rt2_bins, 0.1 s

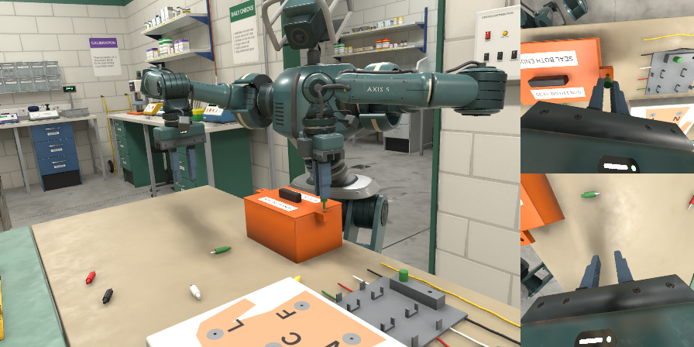R 475 -121 170, -1 -1 -100, 94 -35 -1, 26. L 410 210 149, 1 1 -100, 60 80 2, 13. Base. Camera 1104 567 383, -78 -58 -24, -58 81 -7

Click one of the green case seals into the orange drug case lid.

0 128 128 128 128 128 128 194 128 128 126 128 128 128 255 128 128 128
